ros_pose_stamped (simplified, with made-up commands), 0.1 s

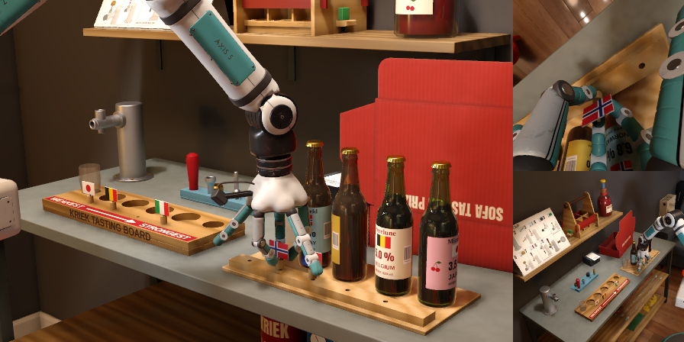R 552 -297 51, 6 -1 -100, 98 -16 6, 19, tips 0 -18 146, 112 -36 130, 10 14 147, -10 15 147, -109 -35 133. Camera -522 -933 510, 82 52 -24, 53 -85 -2
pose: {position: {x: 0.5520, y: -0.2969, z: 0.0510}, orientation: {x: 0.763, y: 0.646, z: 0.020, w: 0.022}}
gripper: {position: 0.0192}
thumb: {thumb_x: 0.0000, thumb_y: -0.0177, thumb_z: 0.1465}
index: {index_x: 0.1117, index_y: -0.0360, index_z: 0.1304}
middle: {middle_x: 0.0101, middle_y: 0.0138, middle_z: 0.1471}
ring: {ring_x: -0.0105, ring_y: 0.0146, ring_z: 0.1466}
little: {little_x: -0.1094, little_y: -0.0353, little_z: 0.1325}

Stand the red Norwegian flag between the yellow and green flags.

pose: {position: {x: 0.5522, y: -0.2979, z: 0.0420}, orientation: {x: 0.763, y: 0.646, z: 0.021, w: 0.024}}
gripper: {position: 0.0096}
thumb: {thumb_x: 0.0000, thumb_y: -0.0127, thumb_z: 0.1465}
index: {index_x: 0.1135, index_y: -0.0365, index_z: 0.1291}
middle: {middle_x: 0.0061, middle_y: 0.0088, middle_z: 0.1461}
ring: {ring_x: -0.0081, ring_y: 0.0115, ring_z: 0.1464}
little: {little_x: -0.1127, little_y: -0.0362, little_z: 0.1295}
